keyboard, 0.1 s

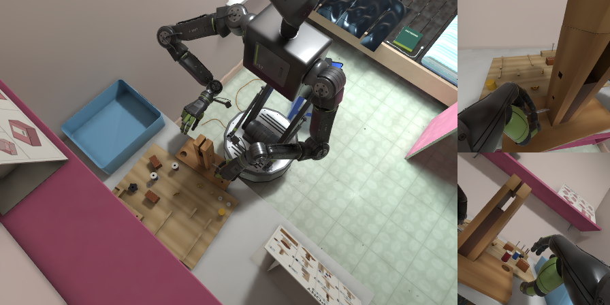R -169 1164 560, -44 64 -63, -37 -77 -53, 66, tips 15 6 125, 24 87 126, 6 88 126, -10 40 66, -21 39 60. L -39 1209 391, -51 80 32, 52 -1 85, 0, tips 18 -37 106, 19 -53 107, 6 -44 67, -10 -42 60, -22 -40 54. Base. Camera 1261, 1 93 36, 100 -1 0

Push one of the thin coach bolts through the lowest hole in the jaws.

L> a2 w2
